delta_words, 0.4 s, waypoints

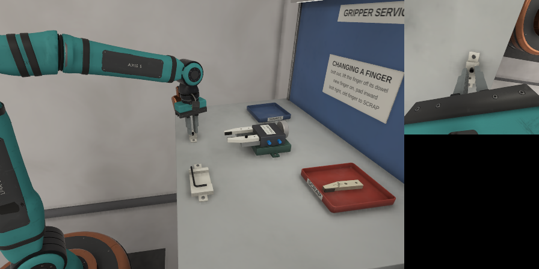R -60 398 775, -1 100 0, -87 0 -49, 16. Base. Camera 1291, -3 47 88, 100 6 0

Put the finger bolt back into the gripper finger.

R down 3 tipaway 0 B501500500
